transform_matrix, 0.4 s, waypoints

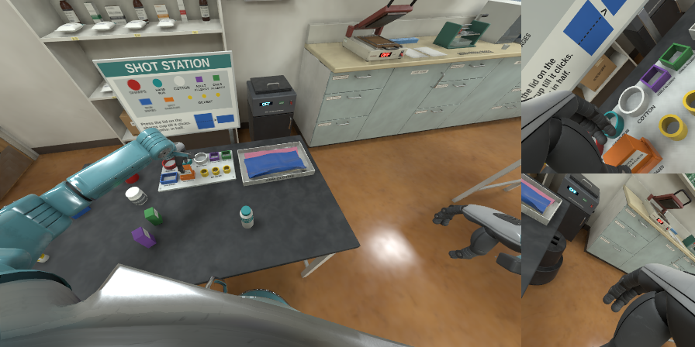R 357 -377 203, 0 0 -100, 100 -1 0, 62, tips 15 8 124, 21 86 125, 4 85 125. L 507 420 88, -6 7 -100, -92 -40 2, 41, tips 15 -19 124, 22 -75 126, 4 -75 125. Base. Camera 125 17 608, 61 14 -78, 22 -98 0
right matrix: 0.006 1.000 0.002 0.357 1.000 -0.006 -0.003 -0.377 -0.003 0.002 -1.000 0.203; gripper: 0.062; thumb: 0.015 0.008 0.124; index: 0.021 0.086 0.125; middle: 0.004 0.085 0.125
left matrix: 0.395 -0.917 -0.056 0.507 -0.915 -0.398 0.067 0.420 -0.084 0.025 -0.996 0.088; gripper: 0.041; thumb: 0.015 -0.019 0.124; index: 0.022 -0.075 0.126; middle: 0.004 -0.075 0.125
base: 0.000 0.000 0.000

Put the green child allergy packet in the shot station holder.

right matrix: 0.006 1.000 0.002 0.357 1.000 -0.006 -0.003 -0.376 -0.003 0.002 -1.000 0.203; gripper: 0.063; index: 0.021 0.085 0.125; middle: 0.004 0.085 0.126
left matrix: 0.268 -0.962 -0.043 0.484 -0.961 -0.271 0.062 0.423 -0.071 0.025 -0.997 0.113; gripper: 0.042; index: 0.021 -0.076 0.126
